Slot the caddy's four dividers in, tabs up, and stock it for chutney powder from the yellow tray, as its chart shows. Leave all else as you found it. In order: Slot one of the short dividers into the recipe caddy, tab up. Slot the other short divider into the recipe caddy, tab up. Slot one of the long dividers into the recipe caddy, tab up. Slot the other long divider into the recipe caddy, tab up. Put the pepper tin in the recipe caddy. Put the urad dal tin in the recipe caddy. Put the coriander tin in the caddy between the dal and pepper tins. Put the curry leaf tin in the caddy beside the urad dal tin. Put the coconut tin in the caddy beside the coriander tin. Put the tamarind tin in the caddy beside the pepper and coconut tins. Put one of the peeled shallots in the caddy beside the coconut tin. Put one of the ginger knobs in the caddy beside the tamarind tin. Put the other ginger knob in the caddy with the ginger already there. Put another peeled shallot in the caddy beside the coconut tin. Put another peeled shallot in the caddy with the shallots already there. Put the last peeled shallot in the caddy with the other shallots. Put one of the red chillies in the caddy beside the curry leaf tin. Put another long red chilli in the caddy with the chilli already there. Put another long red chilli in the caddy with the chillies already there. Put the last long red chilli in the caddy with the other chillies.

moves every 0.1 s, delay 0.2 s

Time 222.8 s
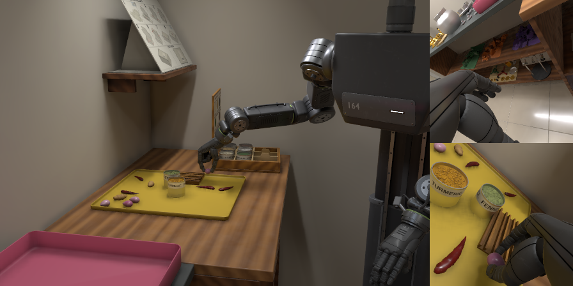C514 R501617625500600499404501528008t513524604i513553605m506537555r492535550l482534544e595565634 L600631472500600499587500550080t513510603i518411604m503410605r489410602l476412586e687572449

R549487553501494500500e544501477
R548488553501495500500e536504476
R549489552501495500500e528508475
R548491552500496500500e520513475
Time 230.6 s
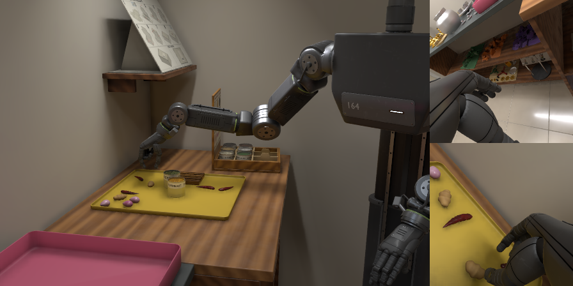C514 R451612618500600500400500504016t513520604i513559605m506537562r492534556l482533550e549575618 L600631472500600500587500550080t513510603i518411604m503410605r489410602l476412586e687572449

hold
R502499499
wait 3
R501514500t500497500i500503500
R501529500i500504500
R501536500t500497500
R501534500
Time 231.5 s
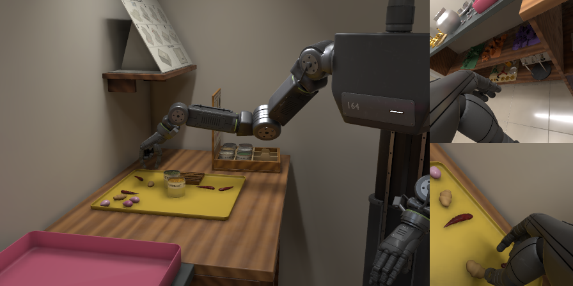C514 R451613618500600500400500504017t513519604i513559605m506537562r492534556l482533550e549575618 L600631472500600500587500550080t513510603i518411604m503410605r489410602l476412586e687572449

R502527500
R502521500
hold
R501507499
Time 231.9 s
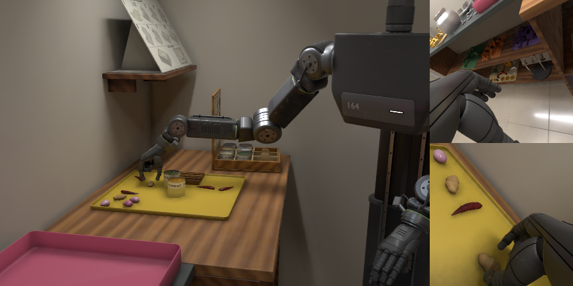C514 R451624618500600500400500504021t513516604i513563605m506537562r492534556l482533550e549577615 L600631472500600500587500550080t513510603i518411604m503410605r489410602l476412586e687572449

hold
R501500500
hold
hold
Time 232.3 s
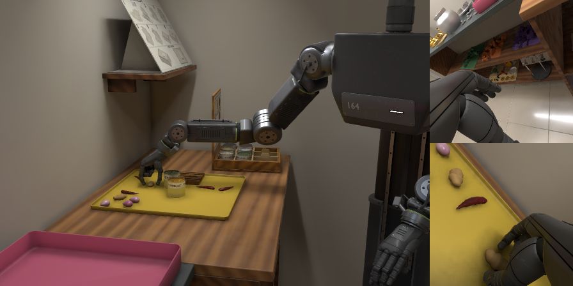C514 R451627618500600500400500504021t513516604i513563605m506537562r492534556l482533550e549578614 L600631472500600500587500550080t513510603i518411604m503410605r489410602l476412586e687572449

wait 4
Rt500506500i500495500
hold
Ri500495500
Rt500504500i500495500
Rt500504500i500495500
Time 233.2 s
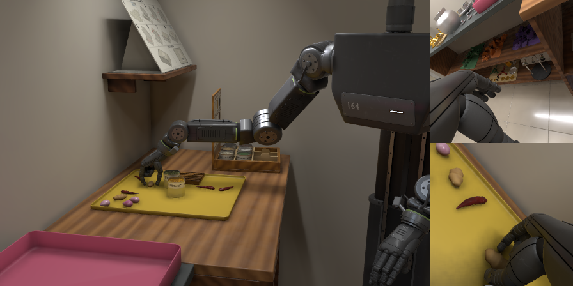C514 R451627618500600500400500504016t513520604i513559606m506537562r492534556l482533550e549578614 L600631472500600500587500550080t513510603i518411604m503410605r489410602l476412586e687572449

Ri500495500
Rt499500500i500498500
Rt500504499i501494498m500500499r500500499l501500499
R501499501t501506498i501493498m500500497r500500497l501500498
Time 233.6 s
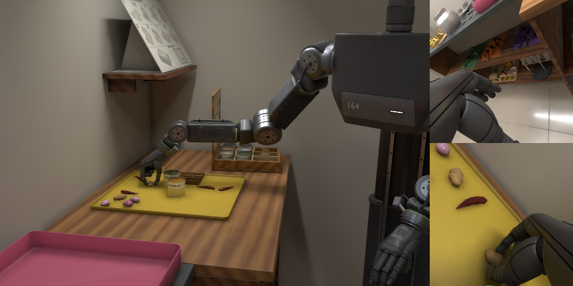C514 R451627618500600500400500504010t513524605i513555606m506537562r492534556l482533550e549578614 L600631472500600500587500550080t513510603i518411604m503410605r489410602l476412586e687572449

Rt501508498i501492498
Rt501508498m500500497l500500498
R501498500m500500497r499500498l500500498
R501492500r499500498
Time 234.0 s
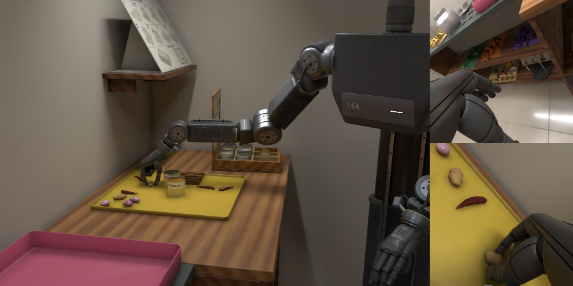C514 R451627618500600500400500504009t513524604i513554605m506537560r492534553l482533548e549578614 L600631472500600500587500550080t513510603i518411604m503410605r489410602l476412586e687572449

R501481500m500500497r500500498l500500498
R502465500
R504449499
R515446501m500500499r500501499l500501499
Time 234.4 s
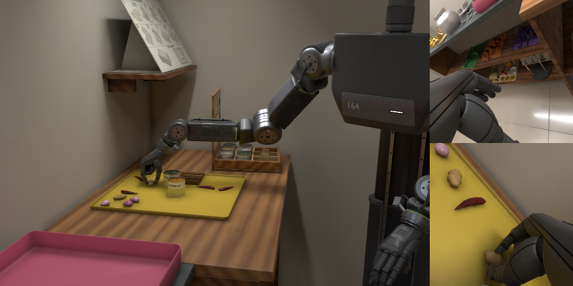C514 R451625618500600500400500504009t513524604i513554605m506537557r492534551l482533546e549578615 L600631472500600500587500550080t513510603i518411604m503410605r489410602l476412586e687572449

R534455505500501500500
R552470513500503500500
R563483522500505500500r500501499
R569490530500506499500e564503517
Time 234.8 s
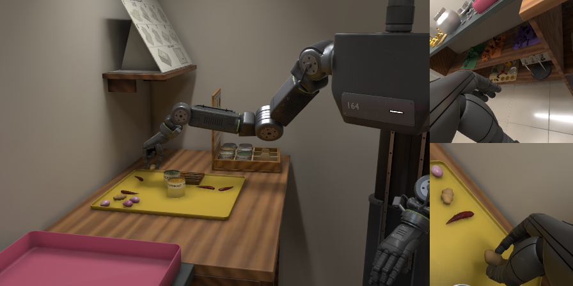C514 R455611619499600500400499504009t513524604i513554606m506537555r492534550l482534545e552576619 L600631472500600500587500550080t513510603i518411604m503410605r489410602l476412586e687572449

R570494535500507499500e567496519
R570496538500508499500e568493516
R569497539500508499500
R569497539500508499500
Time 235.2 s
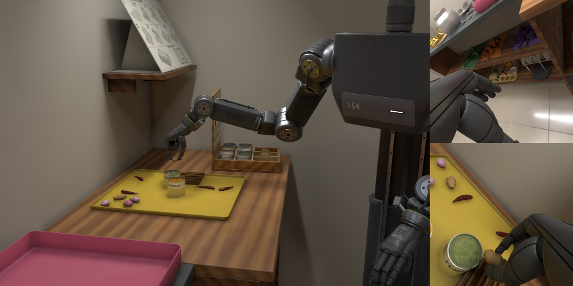C514 R474606626499600500400499510009t513524604i513554606m506537555r492535549l482534545e571578624 L600631472500600500587500550080t513510603i518411604m503410605r489410602l476412586e687572449

R569497539501508500500
R569497540501508500500
R568497541500508500500
R567498543500509499500
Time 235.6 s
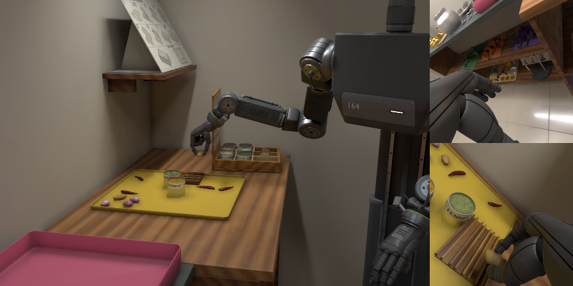C514 R495606638500600500402500518009t513524604i513554606m506537555r492535549l482534545e591576626 L600631472500600499587500550080t513510603i518411604m503410605r489410602l476412586e687572449

R564500545500509499500e546491485
R561501548500510499500e539492485
R558503551500511499500
R554504554501512499500
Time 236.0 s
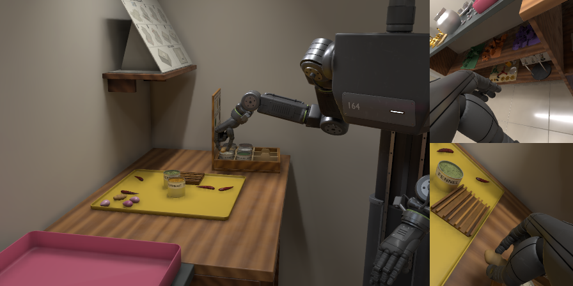C514 R516605651499600500404500527009t513524604i513554606m506537555r492535549l482534545e609572623 L600631472500600499587501550080t513510603i518411604m503410605r489410602l476412586e687572449

R551506558501513500500
R547508561501514500500e508495498
R544509563500514500500e501497502
R542510564500514500500e492502505
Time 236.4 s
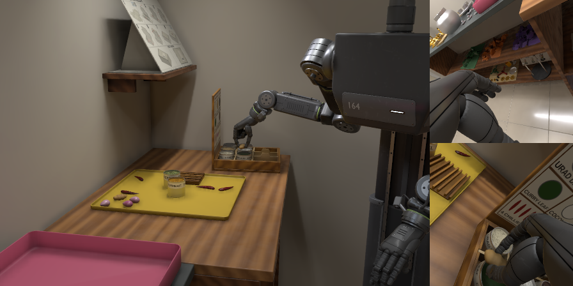C514 R534606667500600500408500538009t513524604i513554606m506537555r492535549l482534545e618569620 L600631472500600500587501550080t513510603i518411604m503410605r489410602l476412586e687572449

R540510564501514499500e486503508
R536510559501513499500e484501511
R531509551501512499500
R523507537501509499500
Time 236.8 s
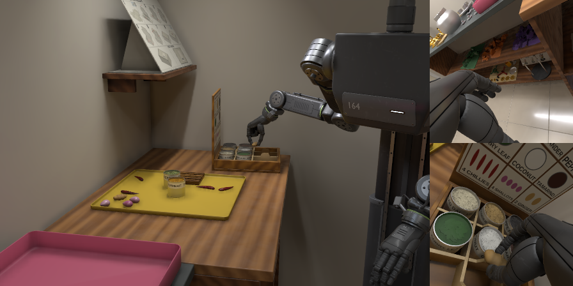C514 R547609687499600500414500551009t513524604i513554606m506537555r492535549l482534545e617569621 L600631472500600500587501550080t513510603i518411604m503410605r489410602l476412586e687572449

R514504522
R505501510
hold
hold
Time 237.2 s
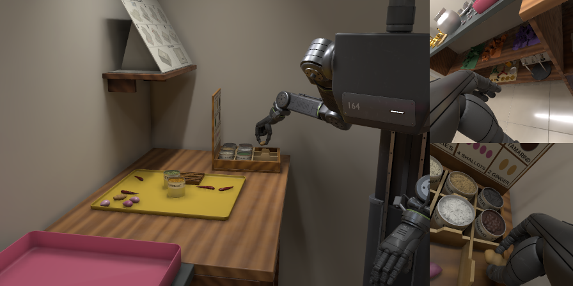C514 R556612701500600500420500560009t513524604i513554606m506537555r492535549l482534545e613568624 L600631472500600499587501550080t513510603i518411604m503410605r489410602l476412586e687572449

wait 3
R499500498
R498500498
hold
hold
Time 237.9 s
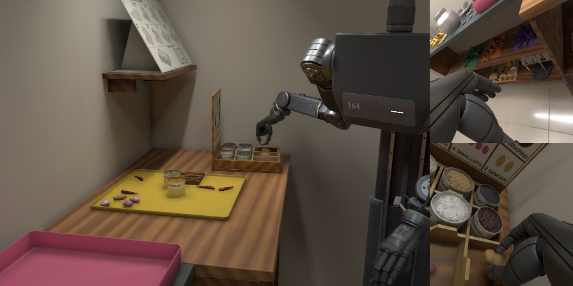C514 R556612702500600500421500561009t513524604i513554606m506537555r492535549l482534545e613568625 L600631472500600499587501550080t513510603i518411604m503410605r489410602l476412586e687572449

hold
hold
R500511499
R500522499
R500529499
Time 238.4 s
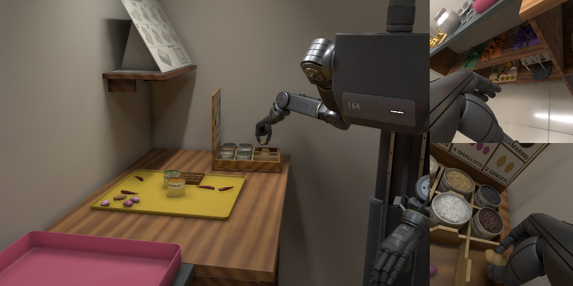C514 R556612701500600500421500561009t513524604i513554606m506537555r492535549l482534545e612568625 L600631472500600499587501550080t513510603i518411604m503410605r489410602l476412586e687572449

R500528499500500500500
R499523499
R500518499
R500515499
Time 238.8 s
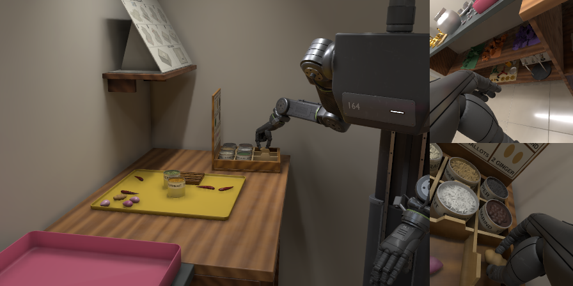C514 R556619701500600500421500561009t513524604i513554606m506537555r492535549l482534545e610570624 L600631472500600499587501550080t513510603i518411604m503410605r489410602l476412586e687572449

R500512499
R499508499
hold
hold
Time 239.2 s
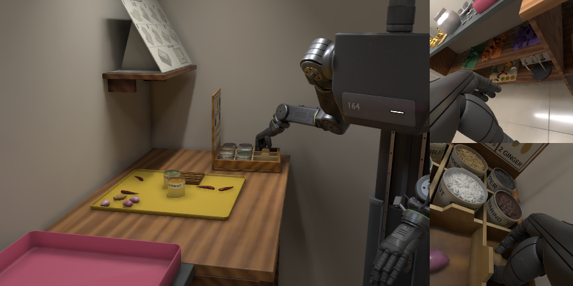C514 R556625701500600500421500561009t513524604i513554606m506537555r492535549l482534545e609572623 L600631472500600499587501550080t513510603i518411604m503410605r489410602l476412586e687572449

R500500500
hold
hold
Rt501505499i500495499
R500499500t500502500i500498500
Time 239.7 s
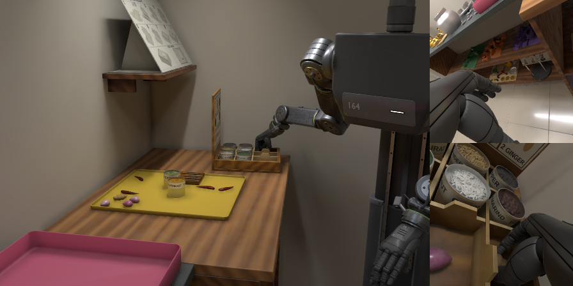C514 R556626701500600500421500561009t513524604i513554605m506537555r492535549l482534545e608572623 L600631472500600499587501550080t513510603i518411604m503410605r489410602l476412586e687572449

Rt500499500i500501500
R500497499t500499500i500501500
R500490499t500498500i500502500
R500481499t500498500i500502500
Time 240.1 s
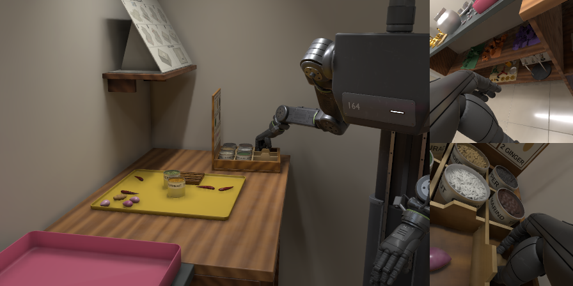C514 R556626701500600500421500561010t513523605i513554606m506537555r492535549l482534545e608572623 L600631472500600499587501550080t513510603i518411604m503410605r489410602l476412586e687572449

R500474499i500503500m500500502r500500501l500500501
R499472499m500499504r500499504l500499503
R498469496m500500505
R494469490499501501500m499500505r500499504l500500502
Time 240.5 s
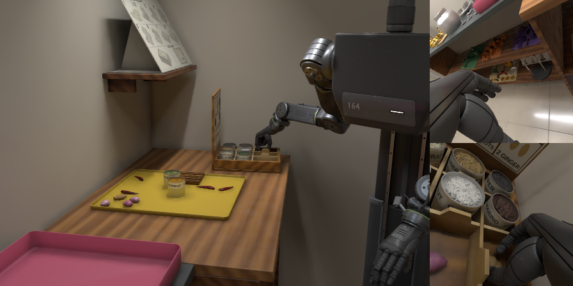C514 R556621701500600500421500561013t513521604i513557606m506537556r492535549l482534545e610571624 L600631472500600499587501550080t513510603i518411604m503410605r489410602l476412586e687572449

R486475475499502501500l500500501
R477483459498503502500l500500501e510511482
R469490445498503502500m500500501r500500501l501499502e508518476
R465493438497503502500e504522473
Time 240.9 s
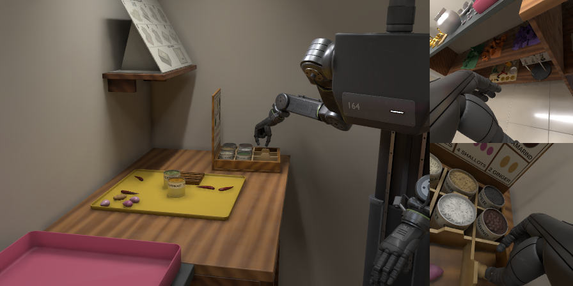C514 R554612699500600500421500562014t513521604i513558606m505537561r492534554l482534548e613569623 L600631472500600499587501550080t513510603i518411604m503410605r489410602l476412586e687572449

R463495434497504502500r500500501l500500501
R462496434497504502500l500500501
R460496434497504502500
R459496436497504502500e496512486
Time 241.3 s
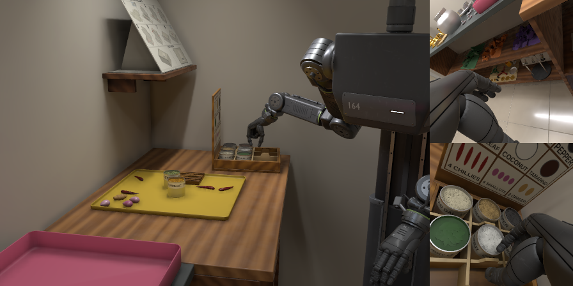C514 R545609681498600498423500564014t513521604i513558606m505537562r492534555l482533550e615575616 L600631472500600499587501550080t513510603i518411604m503410605r489410602l476412586e687572449

R456497438497504503500e497502499
R454498440497504503500e496494512
R451499442497504503500e490491521
R449500444497504503500e481490528
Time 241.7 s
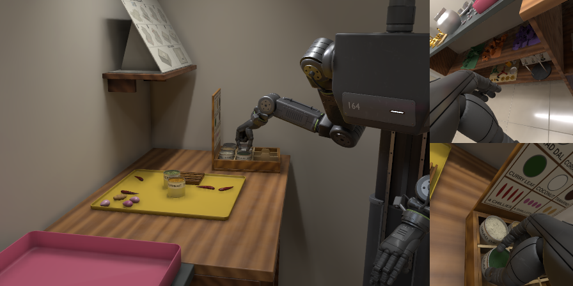C514 R532608661496600496427500568014t513521604i513558606m505537562r492534555l482533550e614579610 L600631472500600499587501550080t513510603i518411604m503410605r489410602l476412586e687572449

R447501447497504503500e470491530
R444502449497504503500e458501522
R442502452497504503500e449509513
R441502453497504503500e443507513
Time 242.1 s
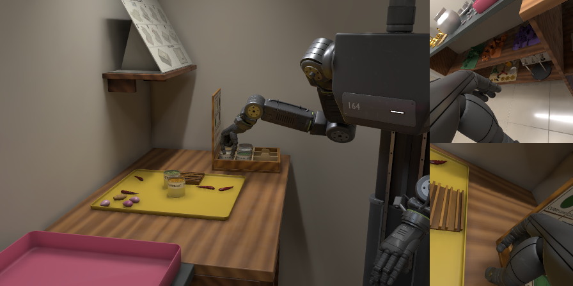C514 R516608644493600493430500571014t513521604i513558606m505537562r492534555l482533550e609577618 L600631472500600499587501550080t513510603i518411604m503410605r489410602l476412586e687572449

R440502454497504503500e439498519
R440502455498505503500e435488524
R441502455498505503500e430480524
R441502455498505503500e426475521
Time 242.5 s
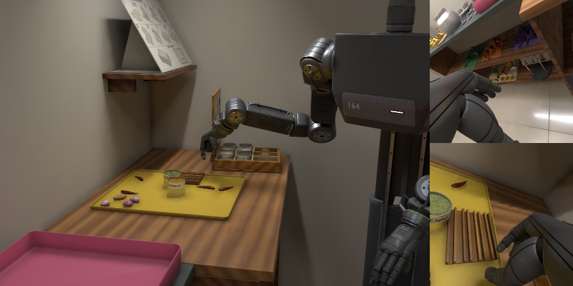C514 R497609629490599491433500574014t513521604i513558606m505537562r492534555l482533550e592578623 L600631472500600500587501550080t513510603i518411604m503410605r489410602l476412586e687572449

R441502455497504503500e423471515
R441502455497504503500e420467508
R441502455497504503500e419463501
R441502455498505503500e419461491
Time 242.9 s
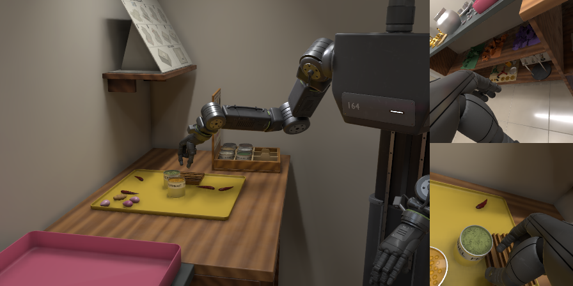C514 R478610615486598489437500578014t513521604i513558606m505537562r492534555l482533550e570572630 L600631472500600499587501550080t513510603i518411604m503410605r489410602l476412586e687572449

R442501456498505503500e422463481
R442500458498505503500e430473469
R442499460498505503500e443493457
R443499460497505504500e454509446
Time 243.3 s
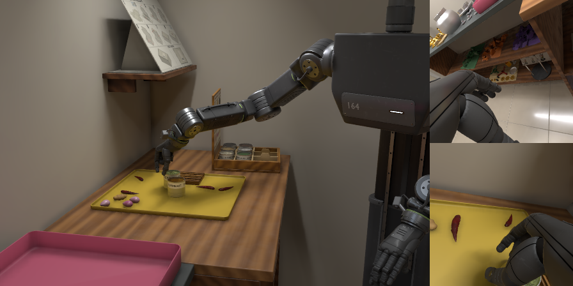C514 R460612600483598488441500581014t513521604i513558606m505537562r492534555l482533550e544561628 L600631472500600499587500550080t513510603i518411604m503410605r489410602l476412586e687572449

R449499462
R458499465498502503500
R473499475
R486499484
